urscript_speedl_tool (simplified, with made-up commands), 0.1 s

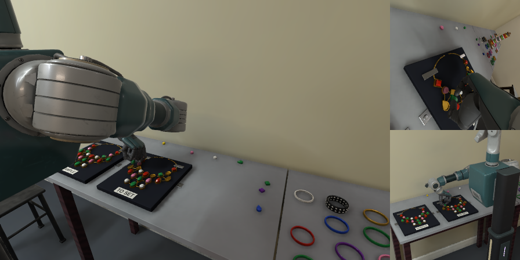R -268 447 715, -17 96 -22, 98 13 -16, 4, tips 18 33 107, 18 59 108, 6 45 63, -10 42 56, -22 42 51. Base. Camera 491, -1 39 92, 100 3 0

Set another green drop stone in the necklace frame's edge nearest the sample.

speedl(in_tool([-0.003, -0.044, 0.023, 0.09, 0.02, 0.18]), a=5)
rq_move(255)
set_thumb([0.000, 0.000, 0.000])
set_index([0.000, 0.000, 0.000])
set_middle([0.000, 0.000, 0.000])
set_ring([0.000, 0.000, 0.000])
set_little([0.000, 0.000, 0.000])
set_base([0.000, 0.000, 0.00])
